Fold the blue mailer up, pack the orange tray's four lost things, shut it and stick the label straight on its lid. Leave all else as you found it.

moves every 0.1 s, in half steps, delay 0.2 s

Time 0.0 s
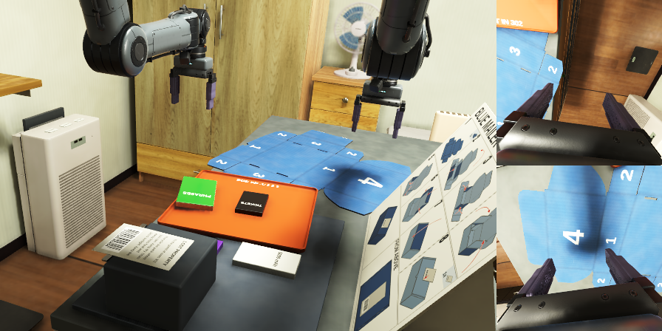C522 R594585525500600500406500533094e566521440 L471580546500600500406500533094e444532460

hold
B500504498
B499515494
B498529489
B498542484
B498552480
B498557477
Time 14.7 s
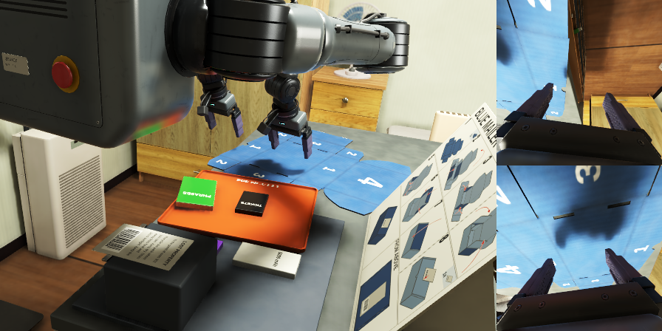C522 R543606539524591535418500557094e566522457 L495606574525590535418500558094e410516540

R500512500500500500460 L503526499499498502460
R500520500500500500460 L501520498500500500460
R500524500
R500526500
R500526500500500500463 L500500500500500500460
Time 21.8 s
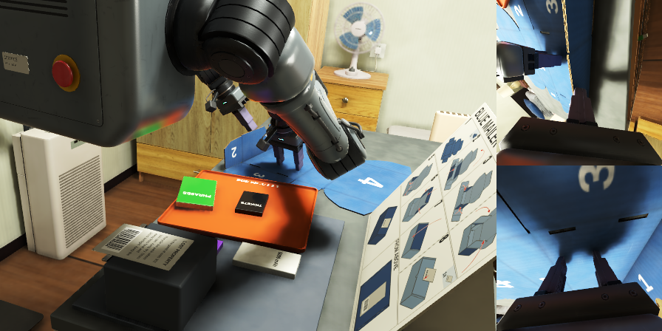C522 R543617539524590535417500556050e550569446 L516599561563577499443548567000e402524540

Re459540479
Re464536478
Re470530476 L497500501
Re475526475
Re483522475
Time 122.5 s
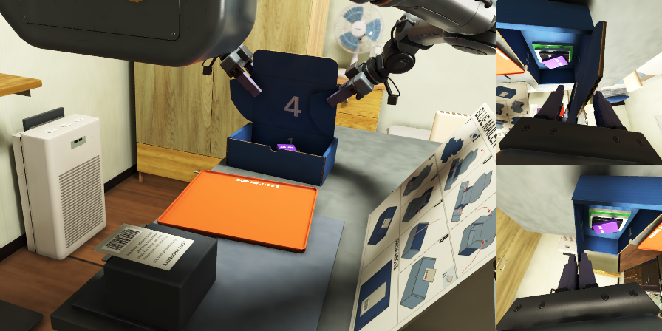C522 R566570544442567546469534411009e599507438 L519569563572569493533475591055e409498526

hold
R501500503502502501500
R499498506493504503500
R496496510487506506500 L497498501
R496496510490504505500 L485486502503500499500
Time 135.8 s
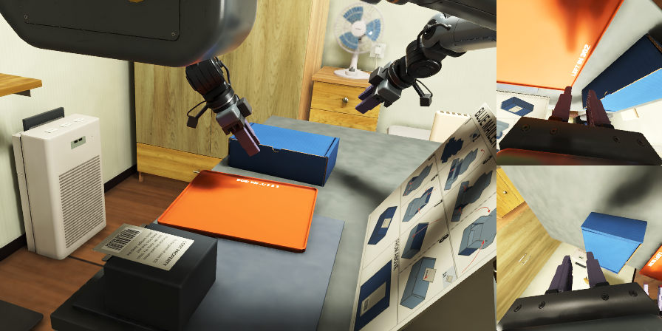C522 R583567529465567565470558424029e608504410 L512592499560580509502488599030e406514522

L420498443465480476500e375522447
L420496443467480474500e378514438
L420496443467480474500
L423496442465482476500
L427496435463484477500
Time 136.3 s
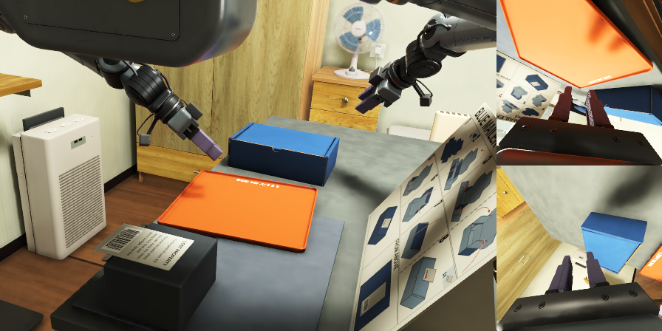C522 R583567529465567565470558424029e608504410 L490591483576565498484521596030e371520509

L435496426461488480500
L442494419460492482500
L448492413457494485500e461490461
L452494411456496487500e471492468
L453494409455496486500e477498469
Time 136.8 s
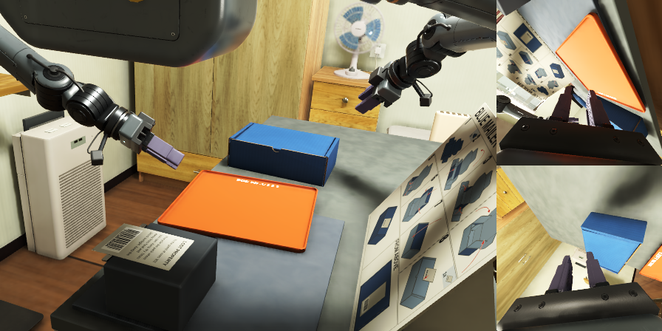C522 R583567529465567565470558424029e608504410 L472589463588546488480558579030e349519492

L454492407455496486500
L453492409456498487500
L455492410456498487500
L454494407456498487500
L456494401456500487500
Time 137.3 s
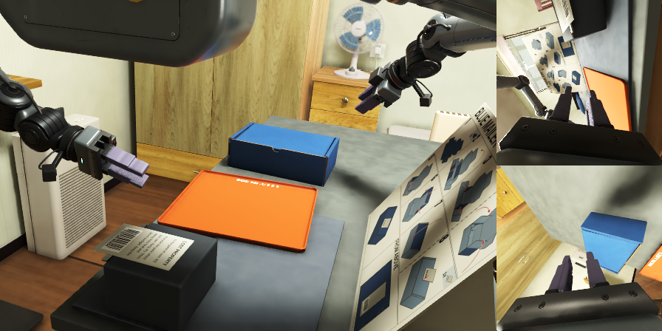C522 R583567529465567565470558424029e608504410 L459587438593527476488587547030e343518483

L458500393455502488500
L463504389457506490500
L472504405467506493500
L481504432476504497500
L491504466487504499500
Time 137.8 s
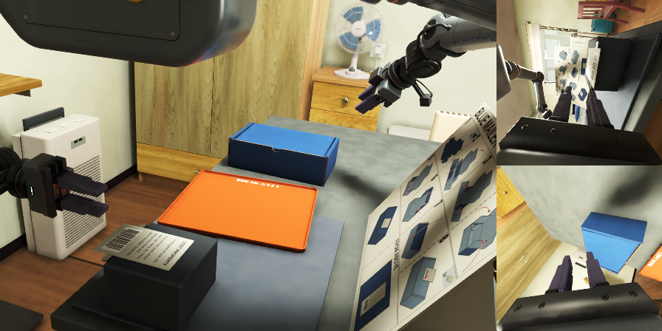C522 R583567529465567565470558424029e608504410 L448587410595504468498600509030e343527475

hold
L501500503
L500500500500500500500
L500500500
L502502501
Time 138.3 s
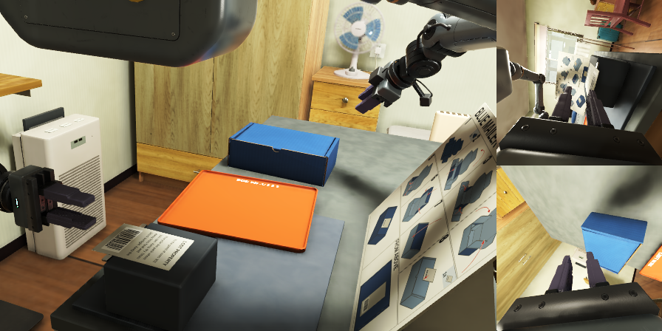C522 R583567529465567565470558424029e608504410 L446587403594501466499600500030e344531472

L503512499
L507526497500498500500
L515534495
L522536491500498500500
L531524489
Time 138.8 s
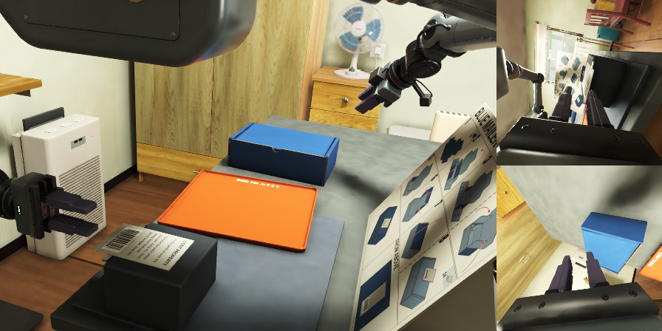C522 R583567529465567565470558424029e608504410 L448591403594500467500600500030e346534471

L534510488
L527504491
L520502494
L510500495500500500500
hold
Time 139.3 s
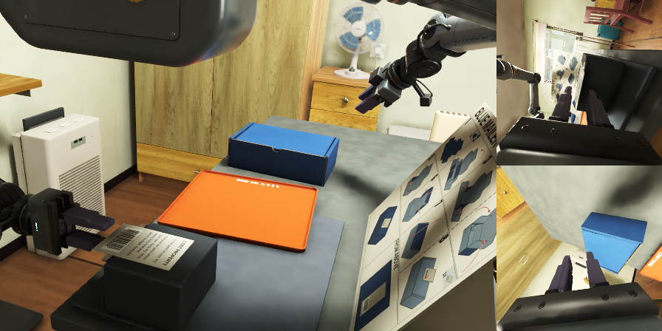C522 R583567529465567565470558424029e608504410 L455595400595500467500600500030e351541468

hold
hold
L500500500500500500470
hold
hold
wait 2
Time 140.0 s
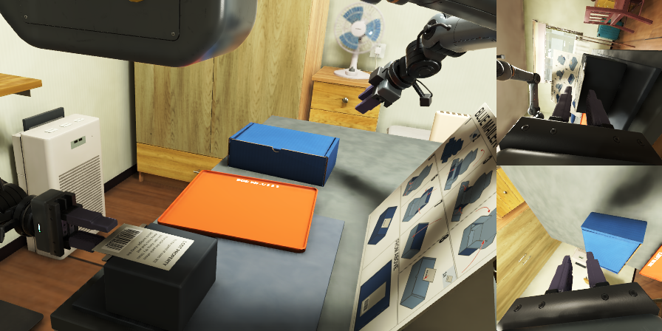C522 R583567529465567565470558424029e608504410 L456595400595500467500600500021e352542467

hold
hold
hold
hold
Le511506512
Le518508521
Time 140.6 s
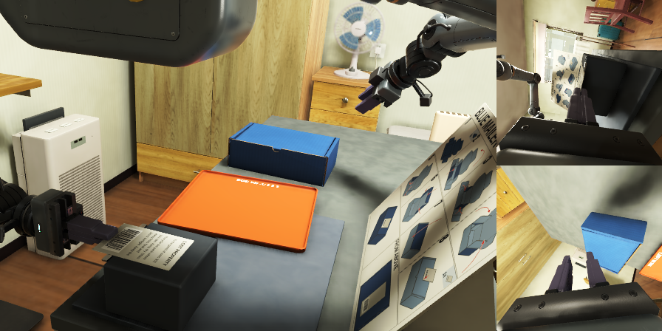C522 R583567529465567565470558424029e608504410 L456595400595500467500600500000e352542467

L500498500
L502490501
L503480499
L507466497e487486499
L511452497e477480495
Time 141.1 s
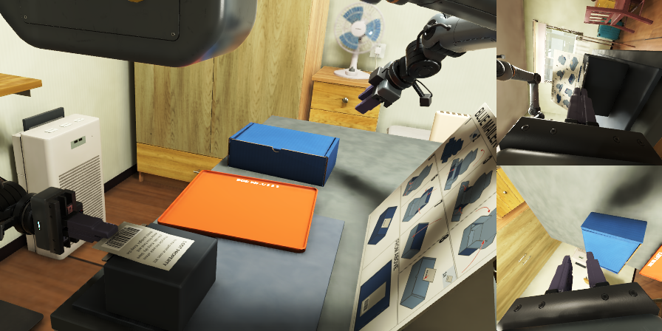C522 R583567529465567565469558424029e608504410 L456594400595500467500600500000e354543470

L514440504500498500500
L522438518500492500500
L541458554499480502500
L558480588499470502500
L563490603499466502500e510514495
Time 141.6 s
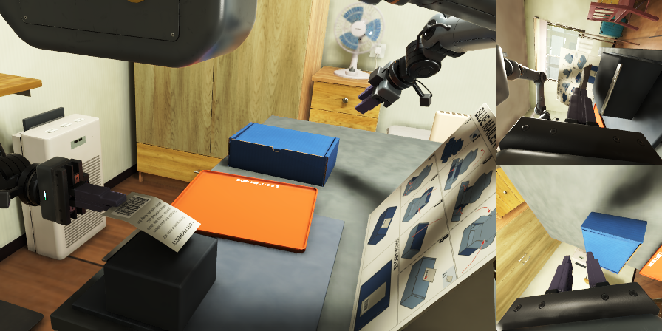C522 R583567529465567565469558424029e608504410 L461580403596501472499600500000e349538470

L563492606499464502500e518522495
L565494607501462503500e521528489
L562496608500462504500e527532486
L562498608498462503500e534536488
L562500608499464502500e540542485
